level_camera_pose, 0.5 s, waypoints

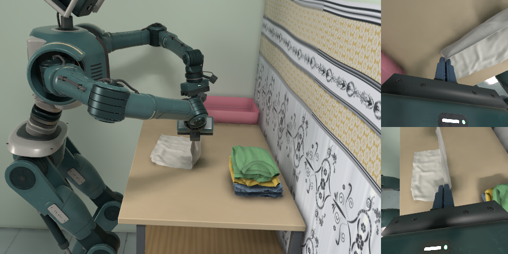R 48 523 1246, 6 68 73, 100 -5 -3, 2. L 56 522 1495, 14 99 -6, -72 6 -69, 2. Base. Camera 646, 2 37 93, 100 -6 0
R512631562506568573600495497002 L514631624514599494428506431002 B500500500

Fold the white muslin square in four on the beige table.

R505633563511570571599489495000 L507633625520598494428511432000
